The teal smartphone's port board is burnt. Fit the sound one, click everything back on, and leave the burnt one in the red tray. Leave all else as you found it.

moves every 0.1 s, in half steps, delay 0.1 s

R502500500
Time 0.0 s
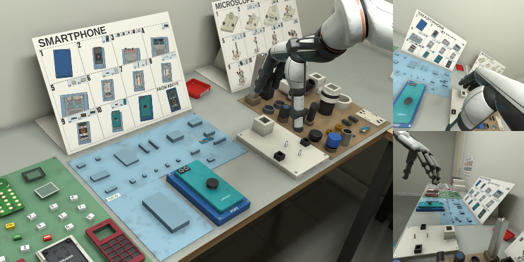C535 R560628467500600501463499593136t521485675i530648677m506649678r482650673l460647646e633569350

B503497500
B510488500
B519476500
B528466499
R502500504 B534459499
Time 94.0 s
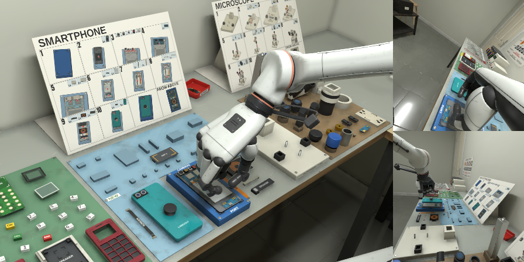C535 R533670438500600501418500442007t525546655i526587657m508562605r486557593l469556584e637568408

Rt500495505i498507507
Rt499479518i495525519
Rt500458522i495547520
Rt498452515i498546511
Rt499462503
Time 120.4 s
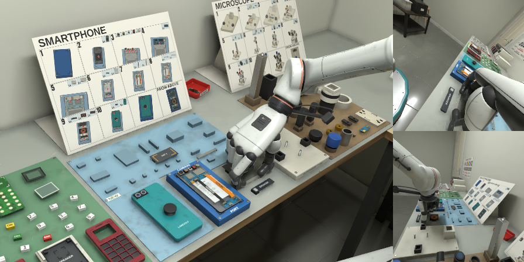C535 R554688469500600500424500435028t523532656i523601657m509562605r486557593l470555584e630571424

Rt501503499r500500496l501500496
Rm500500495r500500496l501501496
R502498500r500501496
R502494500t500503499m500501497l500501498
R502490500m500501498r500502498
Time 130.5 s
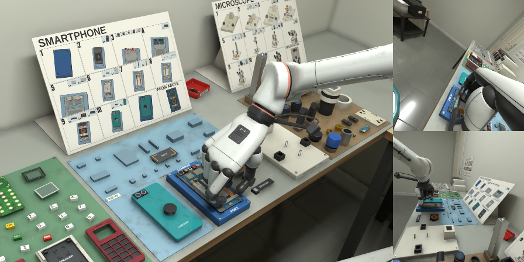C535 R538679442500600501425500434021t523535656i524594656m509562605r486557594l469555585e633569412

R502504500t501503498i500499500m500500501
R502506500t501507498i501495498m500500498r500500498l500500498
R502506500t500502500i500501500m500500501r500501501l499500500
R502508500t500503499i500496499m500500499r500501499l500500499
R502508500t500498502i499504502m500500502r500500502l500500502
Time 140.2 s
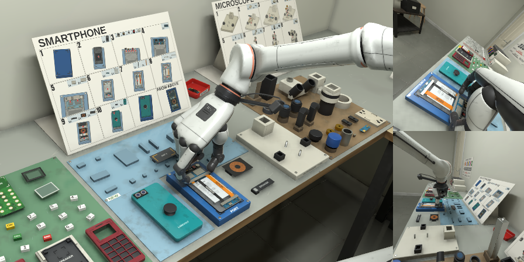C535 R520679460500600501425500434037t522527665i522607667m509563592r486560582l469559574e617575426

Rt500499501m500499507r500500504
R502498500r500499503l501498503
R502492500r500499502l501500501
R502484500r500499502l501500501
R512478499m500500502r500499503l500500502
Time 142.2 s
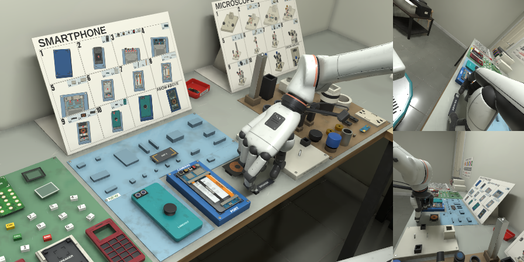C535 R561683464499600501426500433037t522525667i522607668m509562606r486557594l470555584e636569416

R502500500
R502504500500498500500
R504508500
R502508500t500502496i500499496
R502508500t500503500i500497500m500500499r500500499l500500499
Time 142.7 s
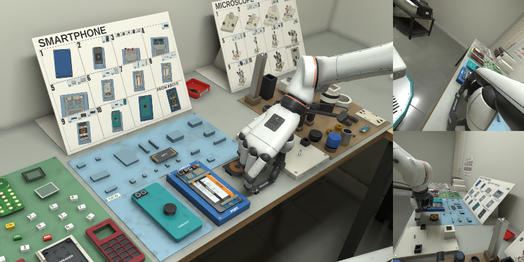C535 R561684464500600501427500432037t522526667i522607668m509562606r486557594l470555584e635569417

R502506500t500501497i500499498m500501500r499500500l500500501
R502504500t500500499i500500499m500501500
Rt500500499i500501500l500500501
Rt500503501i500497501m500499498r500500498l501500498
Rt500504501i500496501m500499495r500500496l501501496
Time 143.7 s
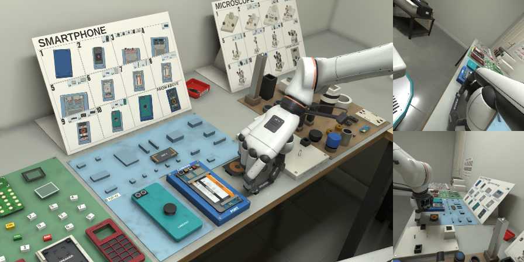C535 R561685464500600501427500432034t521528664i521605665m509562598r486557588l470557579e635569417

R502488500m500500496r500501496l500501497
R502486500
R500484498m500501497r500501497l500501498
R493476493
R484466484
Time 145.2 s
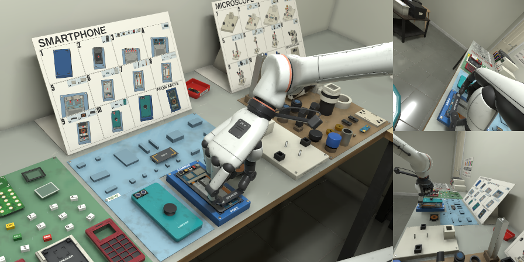C535 R537675440501600501426501433035t521528664i521605665m509563592r486560581l469559574e635568411

hold
hold
R502502502500500502500
R504506502
R504508500
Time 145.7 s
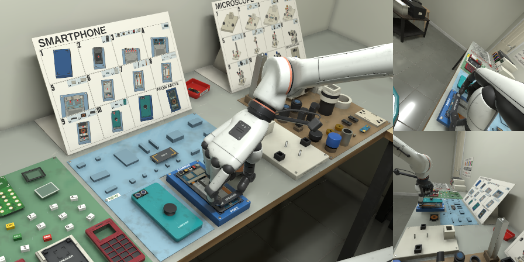C535 R537676440500600500426500433035t521528664i521605665m509563592r486560581l469559574e635568411

R502508500
R502506500
R502504500
R502504500
R502506500
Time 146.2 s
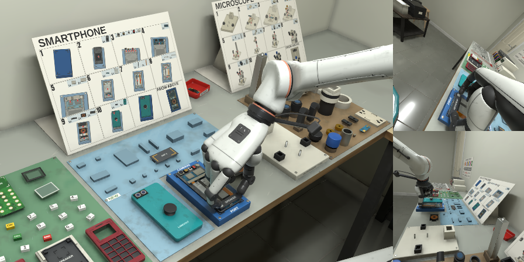C535 R537678440500600501426500433035t521528664i521605665m509563592r486560581l469559574e634568411

R502508500
R502510500
R502512500
R504514500
R504514500
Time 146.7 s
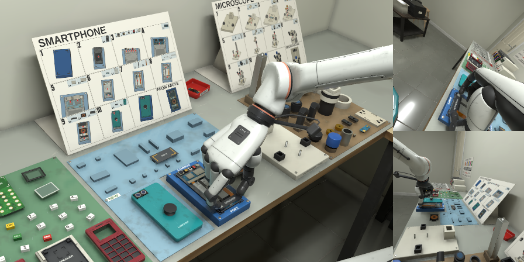C535 R537678440499600501425500433035t521527663i522605665m509563592r486560581l469559574e634568411

R504512500
R504506500
R504500500
R502496500
R502492500
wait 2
Rt501505499
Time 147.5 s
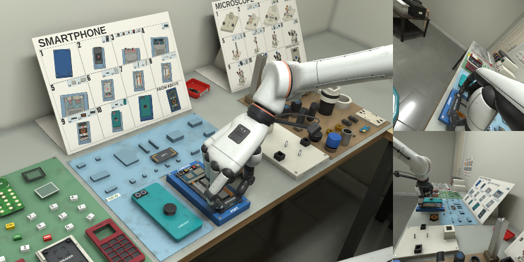C535 R537678440500600500426500433034t521528664i522604665m509563592r486560581l469559574e634568411

Rt501504499
hold
Rt500502500i500502501m500500503r500499502l501499502
Rt500500502i500505503m500500508r500498506l502496505
Rt500498503i499507504m500500509r500498510l502496507
R502494500i499506504m500500509r500498509l500498507
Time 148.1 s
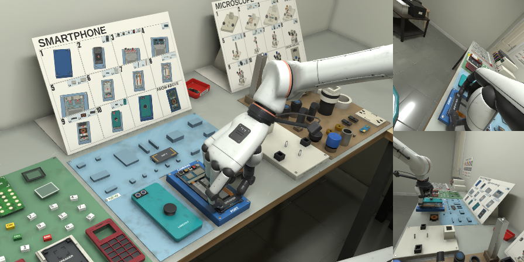C535 R537677440499600500425500433033t521528664i522602666m509563595r486559584l470557577e634568411

R502490500t500498501i499504502m500499507r500499506
R500480502i500500499l500500502
R489476513t500499500i500499499l500500502
R477476529
R457484549
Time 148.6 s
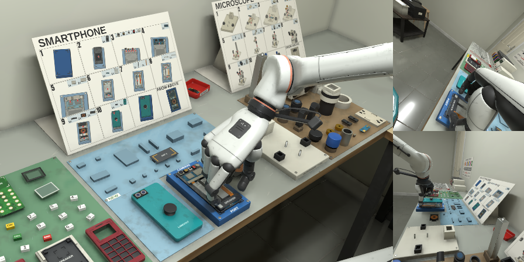C535 R536674441499600501426500433037t522526667i521608668m509561606r486557593l470555584e634568411

R442492564
R435500573
R434504575
R434508577502500502500
R430512578
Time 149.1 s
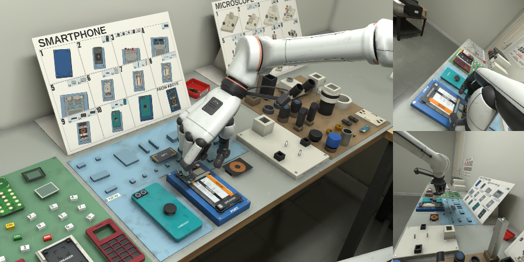C535 R521672458500600500426500433038t522526667i521608668m509561606r486557594l469555585e619574424

R432516576
R433518573502500502500
R441522567
R452524555
R466524540
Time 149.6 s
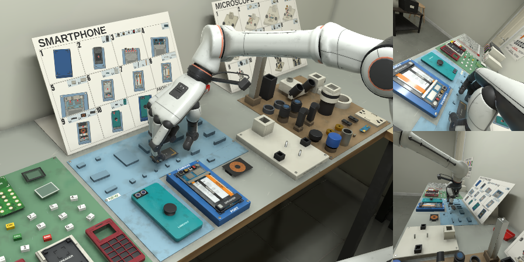C535 R503677478501600500426501433038t522526667i521608668m509561606r486557594l469555585e601588440

R480520522
R493512509
hold
hold
R502496498500498502500
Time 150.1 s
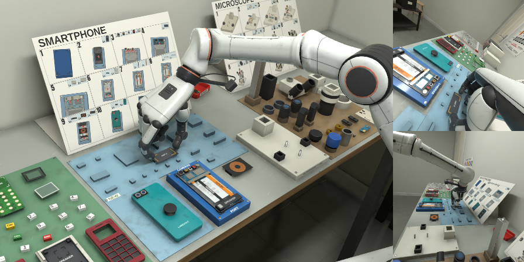C535 R497682484500600501426501433038t522526667i521608668m509561606r486557594l469555585e596595445

hold
R502500500
hold
R502504500500498500500
R502506498
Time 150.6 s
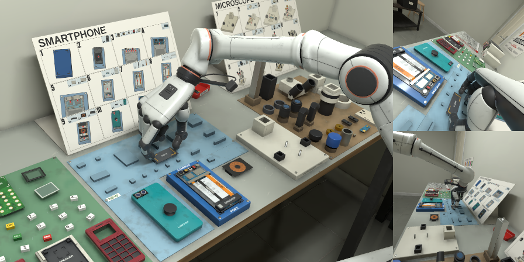C535 R497682484500600501427500432038t522526667i521608668m509561606r486557594l469555585e596595445

R502508498t500501500i501499500
R502506500t500505499i501495499m500500497r499501497l501501497
R504504500t500501500i500499500m500500499r499500500l501500500
Rt500503500i500497500m500500498r500500499l501501498
R502504498t500504499i500496499m500500495r500500496l500500496
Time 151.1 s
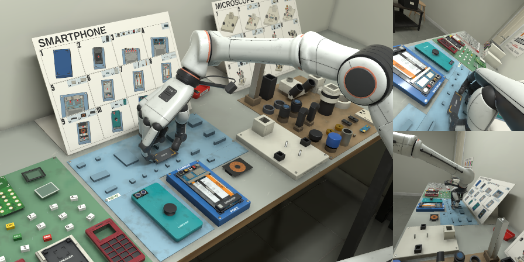C535 R497684485500600501427500432036t522527666i522606668m509562604r486557592l470556583e595595445

Rl501500496
Rm500500495r500500496l501501496
Rm500500496r500501496l501501497
R502500500m500500496r500501496l500501497
R502498500m500500496r500501496l500501497
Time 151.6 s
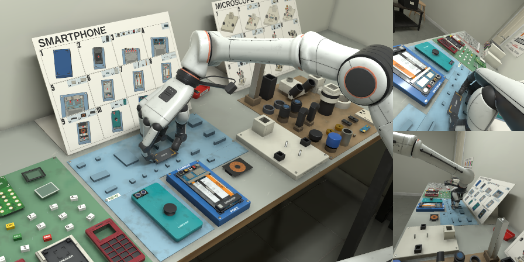C535 R497684484500600501427500432035t522527666i521605667m509562597r486557587l470557578e595595445

R504494500m500501496r500501497l500501497
R504490498l500501498
R502484498m500501498r499502498
R502482498t500503499
R507474493
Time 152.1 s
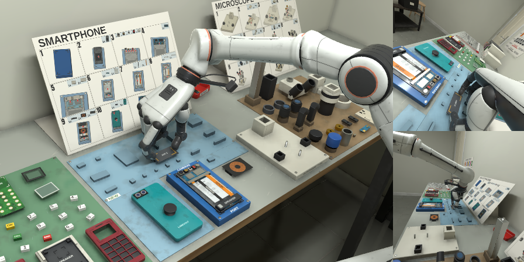C535 R497682484500600501427500431034t522528666i521604667m509563592r486559582l469558575e596595445

R516468484
R533462466500502500500i501497499
R547466449
R560468435500502500500
R565478431
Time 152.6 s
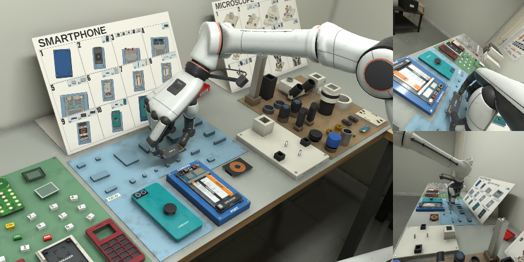C535 R503674478499600501426500432034t522528665i522604667m509563592r485560582l469558574e602586439

R560492435
R551504446498502498500
R534514464498502498500
R520516482
R507512493
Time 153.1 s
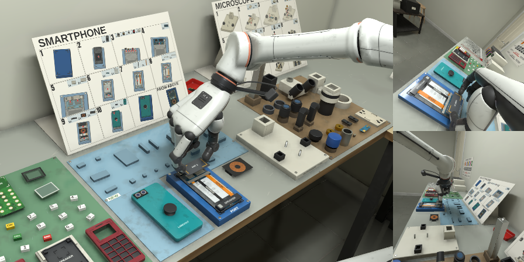C535 R517673462499600501425500434034t522528665i522604667m509563592r485560582l469558574e616575427

hold
hold
hold
R502500500
R502504500
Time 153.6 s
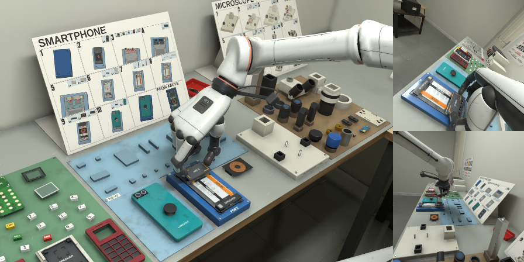C535 R518675462499600501425500433034t522528665i522604667m509563592r485560582l469558574e616575427

R502506500
R502506500
R504504500
R504504500
R502504500
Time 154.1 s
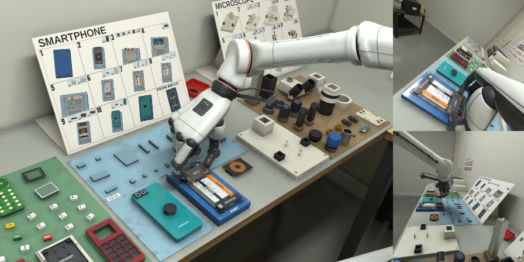C535 R518677462500600501425500433034t521528665i522605667m509563592r485560582l469558574e615576427

R502506500t501503499i500497499
R502506500
R502510500
R502512500
R502514500
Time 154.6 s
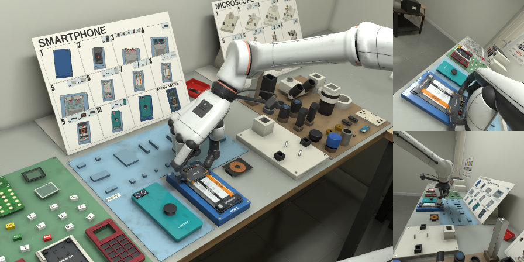C535 R518678462499600501425500434034t522528665i522604666m509563592r485560582l469558574e615576427

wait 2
R504506500
R504500500
R502494500
R502492500500502500500
R502492500i500497499
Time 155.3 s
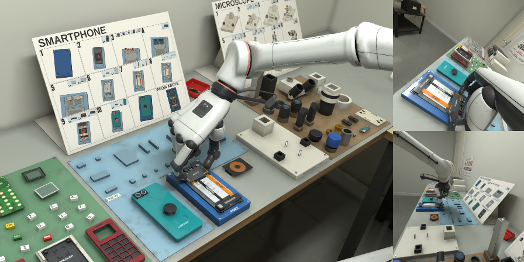C535 R518678462500600501425500433034t522528665i522605667m509563592r485560582l469558574e615576427

hold
hold
Rt499502499
hold
Rt499499501i500501501m500500503r500499502l501499502
Rt500496503i500504502m500500508r500500505l501497504
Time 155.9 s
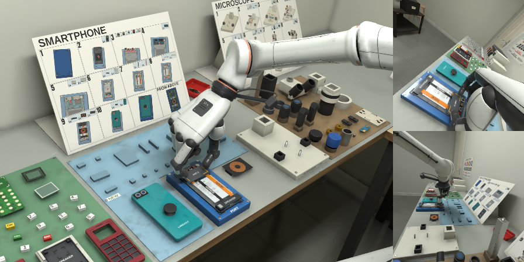C535 R518677462500600501425500434029t522532664i522602666m509563592r486560582l469558574e615576427

Rt500494504i500506503m500498511r500499505l501498508
R502494500m500499510r501496506
R504488500t499495502m500500506r500497506l500500505
R506482501t500499498i500499498
R515476508l500500502
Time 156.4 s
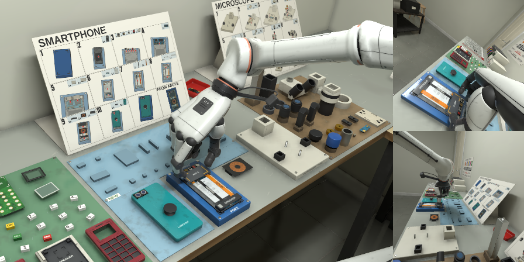C535 R518675462500600501425500434038t521525668i522608669m509562605r486556591l470556583e616576427

R528474517r500501502
R550484533500498500500t500500499
R569502545
R578518550
R580526550
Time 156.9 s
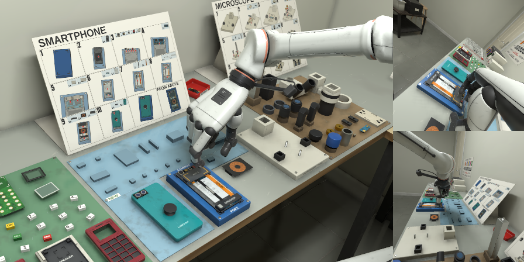C535 R530673470499600501425500433037t521526665i522607667m509562605r486557593l469556585e621574426

R571532547
R558536536500498498500
R539536524
R521530512
R511514505
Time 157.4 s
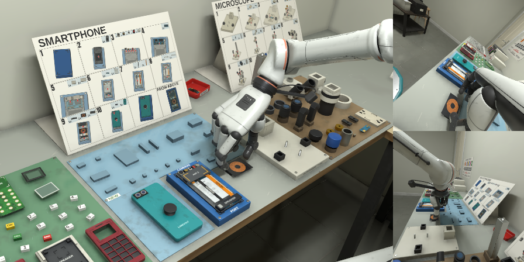C535 R545682479499600501426500433037t521526665i522607667m509562605r486557593l469556585e624574430

hold
hold
hold
R502500498500502500500
R504504498
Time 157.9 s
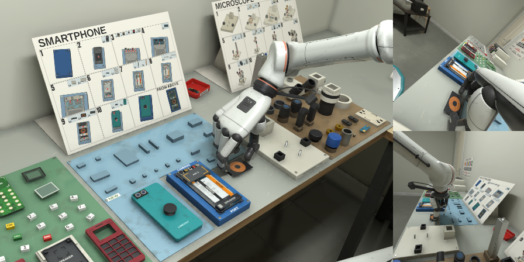C535 R546683480500600501426500433037t521526665i522607667m509562605r486557593l469556585e624574431

R506506499
R504508500t500502496i500498496
R502508500t500503500i500497500m500500499r500500499l501500499
R502506500t500501497i500499497m500500501r500500501l501500500
R502504500
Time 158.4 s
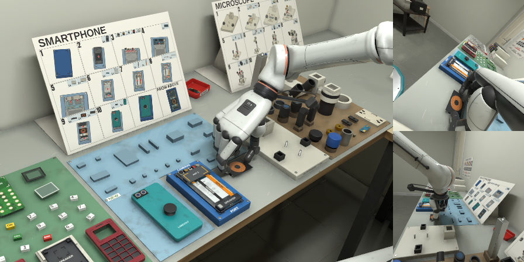C535 R546685480500600501425500434034t521528663i522605665m509562605r486557593l470556584e624575432

Rt500501500i500499500m500500501r500501500
Rt501505499i501496499m500500496r500501497l500500497
Ri501495499r500500496
Rm500500495r500500496l501500496
R502502498m500500495r500500496l501501496
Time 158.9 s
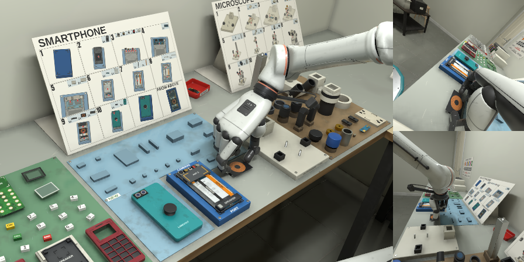C535 R546685480500600501425500433033t522528662i522604663m509562602r486557591l470556582e624575432

R502498498r500500496
R502496500m500500496r500501496l500501497
R502492500t500505499m500500496r500501496l500501497
R502488500
R502484500m500500496r499501497l500501497
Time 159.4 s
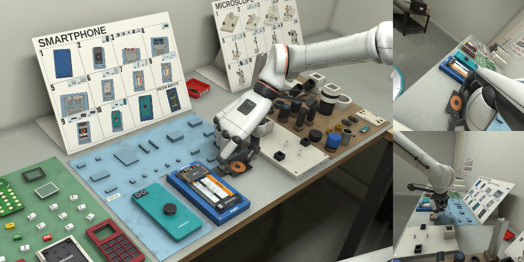C535 R546684480500600501425500433034t522528662i522604663m509562595r486558585l470558577e624575431

R502482498
R497478492
R492472483m500501499r500502499
R485468467
R475468452
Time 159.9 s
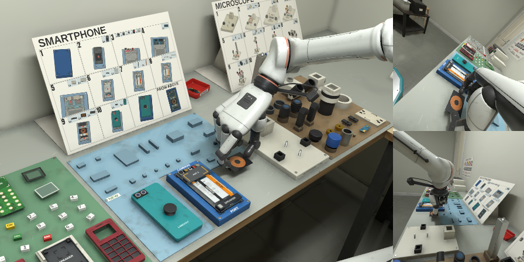C535 R544679477500600501425500434034t522528662i522604663m509563592r486559582l469558574e625573429

R465470439
R461476434
R460482430498500500500
R460488430
R465496435
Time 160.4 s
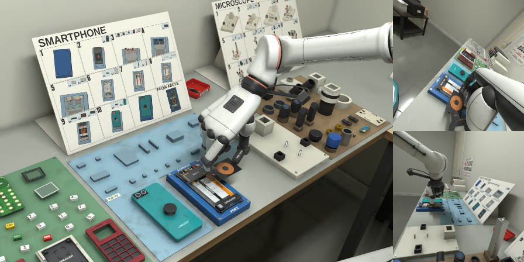C535 R534673460501600501425501433034t522528662i522604663m509563591r486560582l469558574e626571421

R472506449
R482514466
R492516483
hold
R502502500
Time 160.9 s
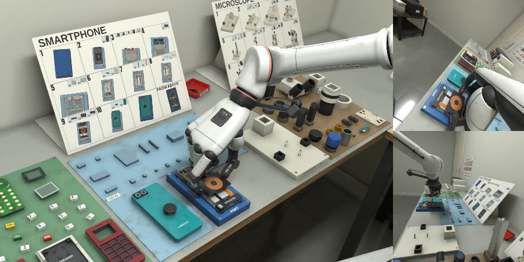C535 R528675450500600500425501433034t522528662i522604663m509563591r486560582l469558574e625571418

hold
hold
R502504502500498500500
R502508502
R502510502
